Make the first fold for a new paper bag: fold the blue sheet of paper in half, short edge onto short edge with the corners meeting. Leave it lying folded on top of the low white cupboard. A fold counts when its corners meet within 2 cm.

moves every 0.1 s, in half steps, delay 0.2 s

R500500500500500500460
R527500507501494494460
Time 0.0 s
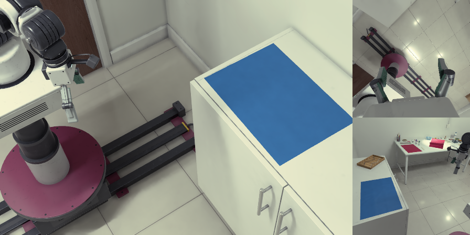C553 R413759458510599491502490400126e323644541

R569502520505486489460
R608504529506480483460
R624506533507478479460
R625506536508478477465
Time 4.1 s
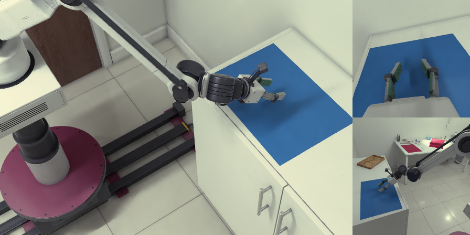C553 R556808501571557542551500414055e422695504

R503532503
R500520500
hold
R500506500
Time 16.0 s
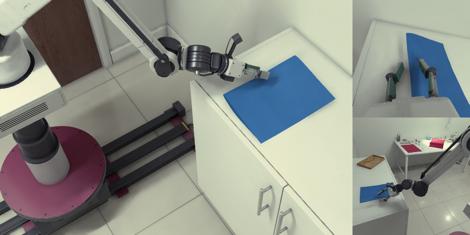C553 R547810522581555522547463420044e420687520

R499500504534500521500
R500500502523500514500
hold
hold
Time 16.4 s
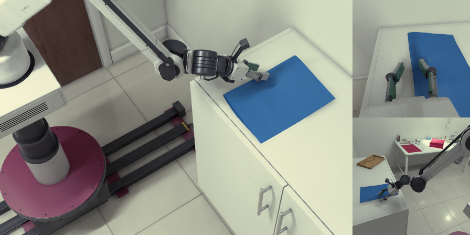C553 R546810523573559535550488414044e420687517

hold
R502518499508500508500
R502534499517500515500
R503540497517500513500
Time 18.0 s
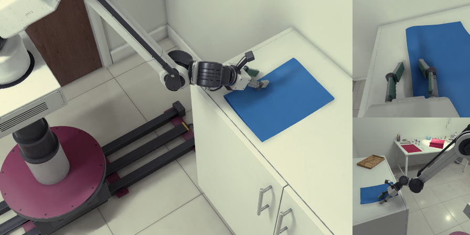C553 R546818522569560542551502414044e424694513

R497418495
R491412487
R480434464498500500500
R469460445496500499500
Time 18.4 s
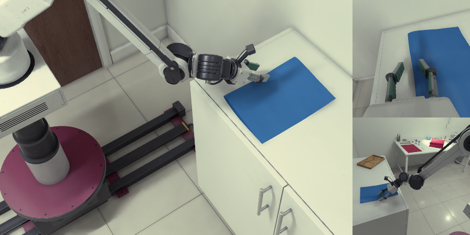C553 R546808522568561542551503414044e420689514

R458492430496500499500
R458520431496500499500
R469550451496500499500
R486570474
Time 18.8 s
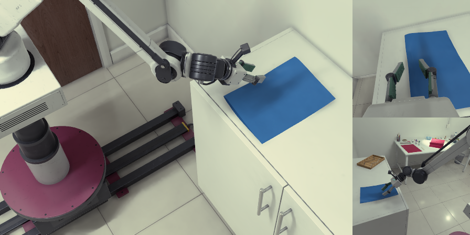C553 R540802512568561540551501414044e414682511

R496572493
R499562498
R498546500
R500534500
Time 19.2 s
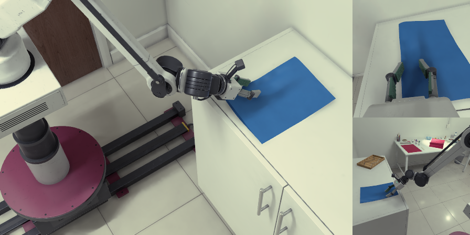C553 R537813507568561540551499414044e417687507

R500520500
R500510500
hold
hold
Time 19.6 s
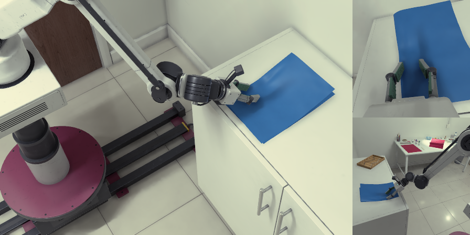C553 R537818507569561540551499414044e420691506

hold
hold
R502480500
R502448500
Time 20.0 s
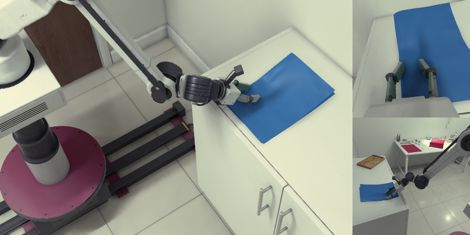C553 R537818507569561540551499414044e420691505

R497418497
R488412491
R473432477500500502500
R458458463
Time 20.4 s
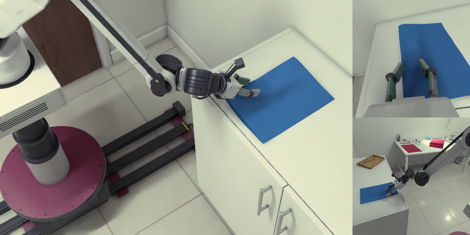C553 R537808507568562539551499414044e416686507

R448490454
R447518456
R463548468
R480570482
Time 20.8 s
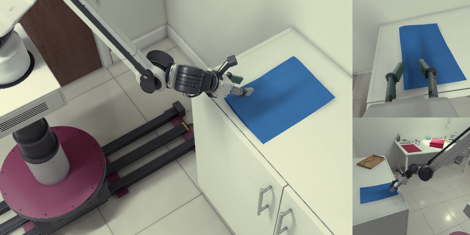C553 R530802501568562539551499414044e409678505

R493574494500500502500
R498564500
R498546500
R500534500
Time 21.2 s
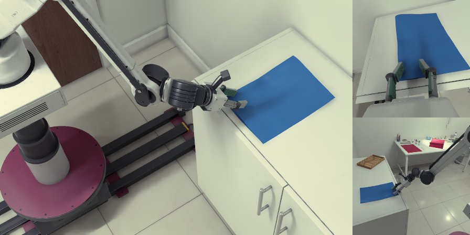C553 R526813497568562539551499414044e412684501

R500520500
hold
hold
hold
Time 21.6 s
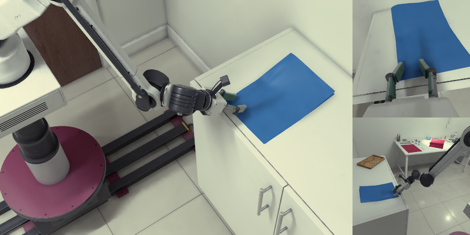C553 R526818498568562540550500414044e416688500

hold
R502504499
R502480499
R502448500
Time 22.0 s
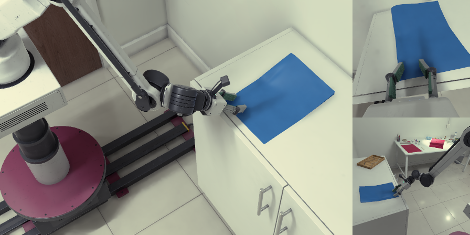C553 R526818498568562540550500414044e416688500

R505420505
R512412511
R538434528500500498500
R564458547
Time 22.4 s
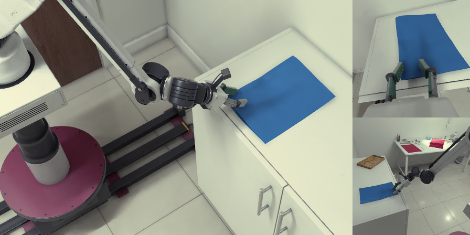C553 R526808498567563539551500414044e412683501

R585480563501500496500
R590492566501500496500
R590496568
R588502568501500496500
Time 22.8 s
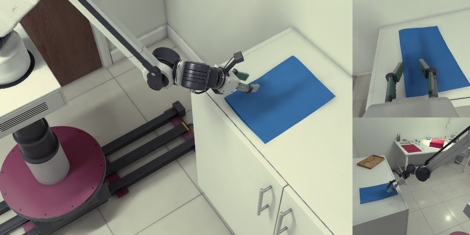C553 R538801506568562540551500414044e411680507

R588512568
R585526563503500497500
R561550544
R531568522
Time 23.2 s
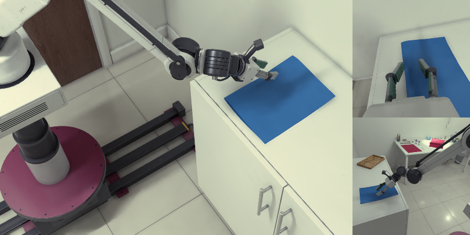C553 R554802518568561540551499414044e418686513

R508572508
R500562502
R498548500
R499532498
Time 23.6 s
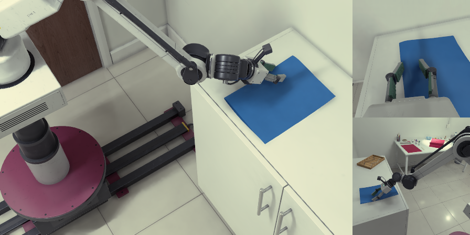C553 R560813523569560541551500414044e426696515

R500520498
hold
hold
hold
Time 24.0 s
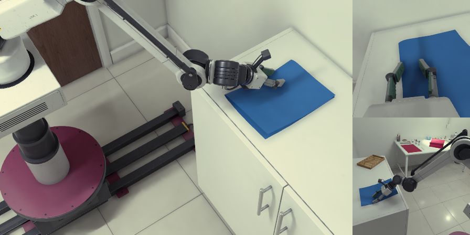C553 R559818523569559541551500414044e428700514

hold
hold
R502482500
R502452500
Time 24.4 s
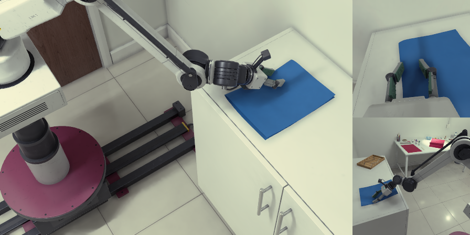C553 R559818523569559541551500414044e428701514

R505426503
R510420509
R534440521500500498500
R555462535
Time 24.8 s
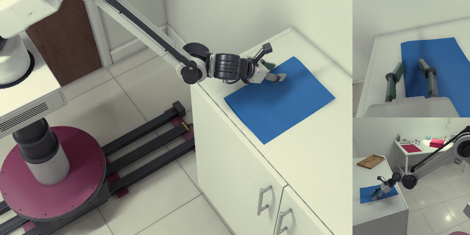C553 R560809523569560541551500414044e426696515

R570492542
R572518543501500496500
R550542531
R527558515
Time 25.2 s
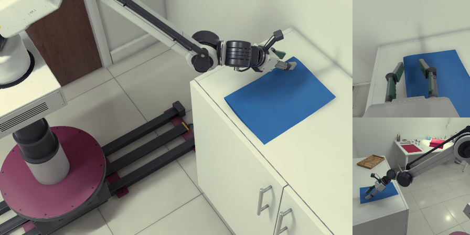C553 R570803529569560541551500414044e426695518

R507562504
R502558500
R500546500
R500534500
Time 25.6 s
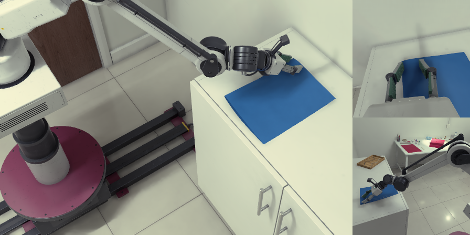C553 R575813532570558541551499414044e431705519

R500520500
R500510500
hold
hold
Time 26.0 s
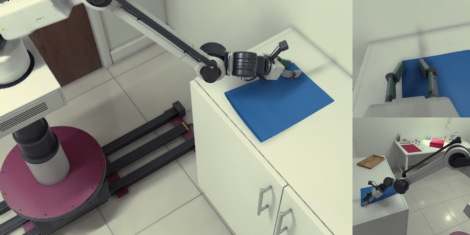C553 R574818532570558542551500414044e434709519

R500510500498500501500
R500496500
R500466500
R496430499
R487400495
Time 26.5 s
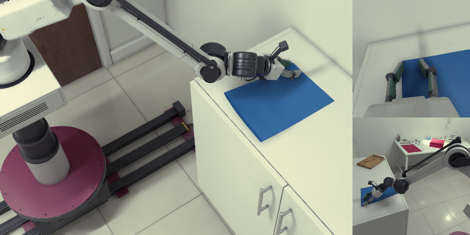C553 R574817532570558541551500414044e433709519

R469398484
R443414473
R418430465
R405440461
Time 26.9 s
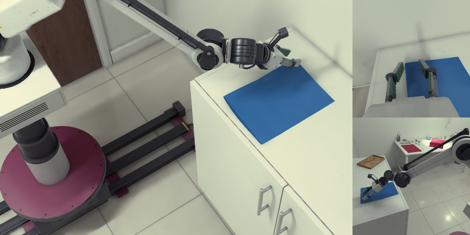C553 R571801530570559541551499414044e428698519

R403444459
R403446461500500502500
R403446459
R403444461
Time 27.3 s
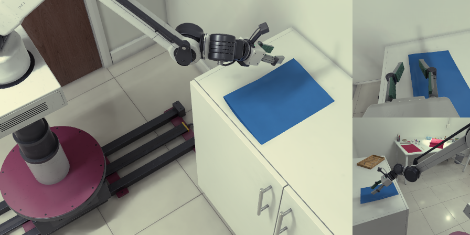C553 R555790523570558541551499414044e416683517

R407448462
R418452467501500502500
R433462473
R451472481
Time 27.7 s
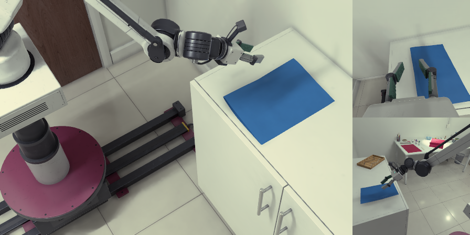C553 R537780516570559540551499414044e403670515

R468482488
hold
R495496497
hold
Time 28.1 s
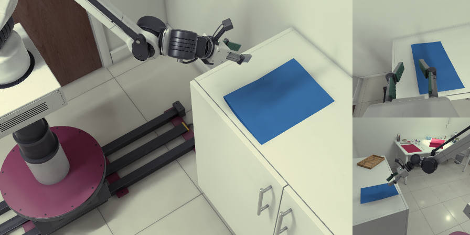C553 R529775513569559541550500414044e394663515

R500500500
hold
hold
hold
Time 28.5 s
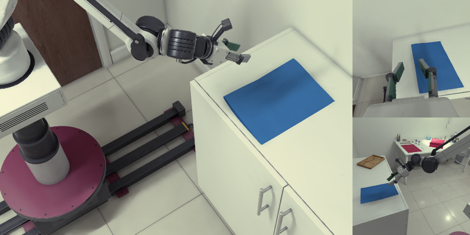C553 R528775513569559541551500414044e393663515

hold
hold
hold
hold
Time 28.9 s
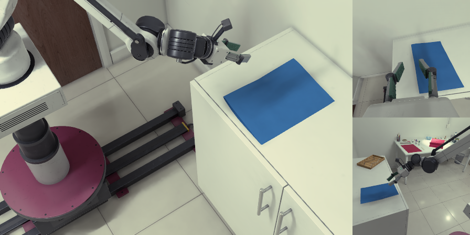C553 R529775513569560541551500414044e393663515

done
